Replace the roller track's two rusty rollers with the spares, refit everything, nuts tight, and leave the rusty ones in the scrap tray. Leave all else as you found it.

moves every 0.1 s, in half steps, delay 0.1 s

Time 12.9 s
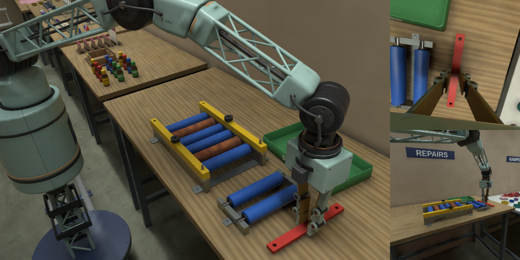C532 R557668399499600501550501413025e466531451

R500502502
hold
hold
R500502500500500500517
hold
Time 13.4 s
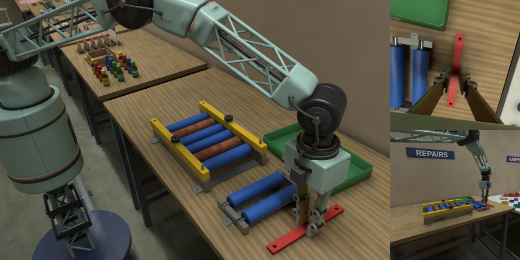C532 R557668399500600500550500413025e466530451

hold
hold
hold
hold
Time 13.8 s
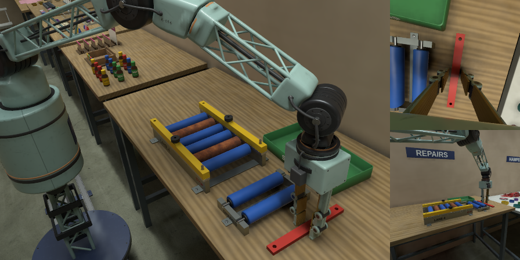C532 R557669399500600500550500413042e466531451

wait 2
R500480500
R500462502500506500506
R496448513500530500500
R491448529500556500500
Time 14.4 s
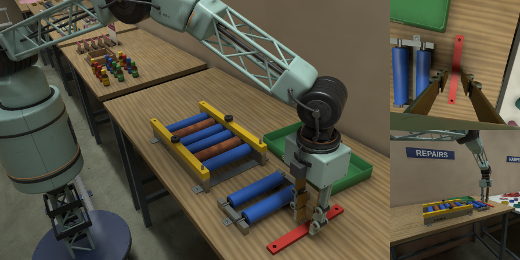C532 R557663400500600500546500411042e465528452

R481446549500568500500
R474450567502570500500
R470458578502570502500
R469466582502570502500
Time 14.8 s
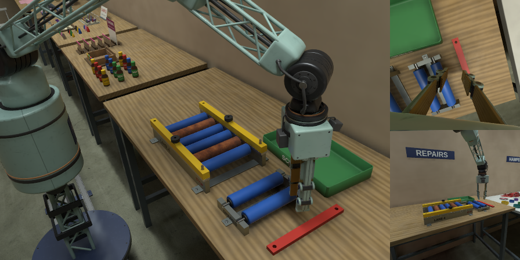C532 R553652411501600500496500400048e461511458

R469470584502570502500
R467472584504570503500
R467474586504568503500
R467478586503570505500
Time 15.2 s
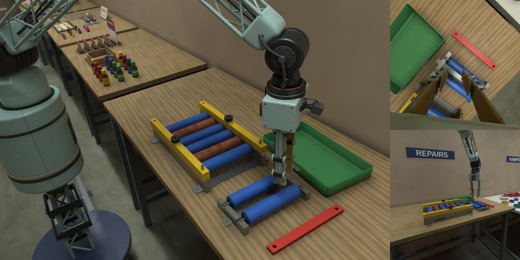C532 R545645432502600499440500420048e456491472

R469480586503570505500
R469482584504570503500
R467482586504570503500
R467484586504568503500
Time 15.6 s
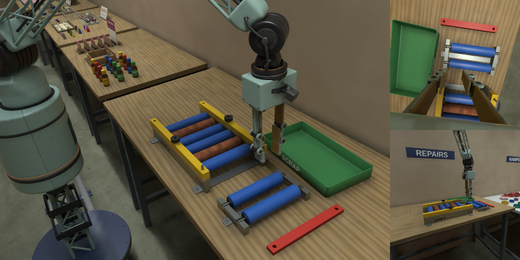C532 R539642449501600499410501456048e454483480

R471486586504568503500
R468486588504570503500
R466486588502570502500
R469488586502570502500
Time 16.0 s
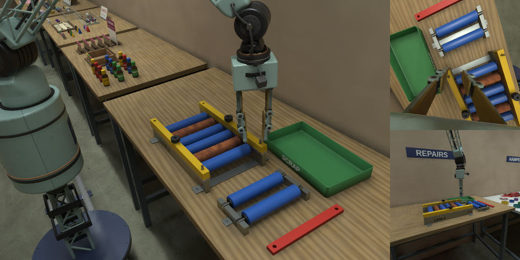C532 R532638468501600499400501508048e450473491

R467490586504570503500
R466492588504570503500
R466494588504568503500
R468494588504570503500
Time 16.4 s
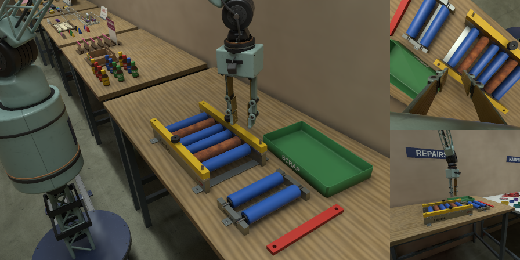C532 R525636487501600499419501558048e446466503

R469496584504570503500
R470500580502568502500
R476502567502568500500
R481506551504564501500
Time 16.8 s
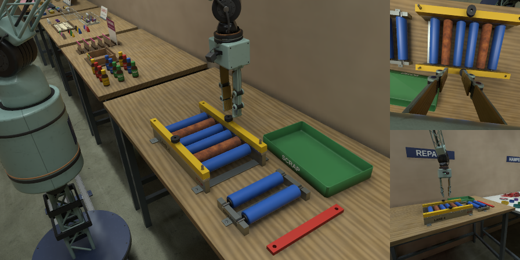C532 R518636505501600499459501591048e443461514

R489510530504540503500
R495510515502514502500
R499506506
hold
